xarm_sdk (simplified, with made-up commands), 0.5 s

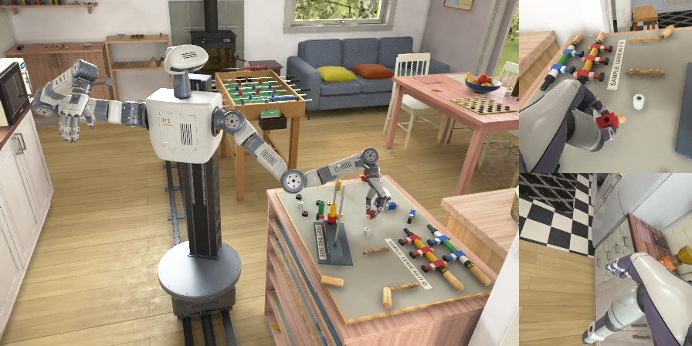R 360 -270 355, 0 0 -100, 100 0 0, 96, tips 15 -12 123, 21 106 124, 4 106 125, -13 107 122, -28 104 102. L 220 808 59, 37 -25 -89, -60 -80 -3, 4, tips 15 -34 124, 15 -61 125, 6 -45 63, -10 -42 56, -22 -42 51. Base. Camera 1520 584 932, -86 -15 -49, -18 98 2
right.set_servo_cartesian([359.9, -269.7, 355.4, -180.0, 0.1, 90.0])
right.set_gripper_position(850)
right.move_thumb(14.9, -12.0, 123.1)
right.move_index(21.1, 105.7, 124.2)
right.move_middle(3.9, 106.3, 125.3)
right.move_ring(-12.5, 106.7, 121.6)
right.move_little(-28.1, 104.4, 102.2)
left.set_servo_cartesian([219.6, 808.4, 59.0, -178.1, -26.5, -37.6])
left.set_gripper_position(35)
left.move_thumb(14.8, -33.9, 123.5)
left.move_index(15.5, -61.1, 124.8)
left.move_middle(6.4, -44.6, 62.9)
left.move_ring(-9.7, -41.8, 56.2)
left.move_little(-22.0, -41.6, 51.2)
base.move(0.0, 0.0, 0.0)

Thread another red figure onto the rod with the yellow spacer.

right.set_servo_cartesian([360.0, -269.9, 355.3, -180.0, 0.0, 90.0])
left.set_servo_cartesian([221.3, 771.1, 93.2, -174.5, -27.9, -16.9])
left.set_gripper_position(0)
left.move_thumb(18.1, -58.6, 113.4)
left.move_index(20.3, -36.0, 113.8)
left.move_middle(6.3, -44.6, 62.8)
left.move_ring(-10.6, -43.6, 55.3)
left.move_little(-21.5, -41.2, 51.4)
base.move(0.1, 0.0, 0.0)
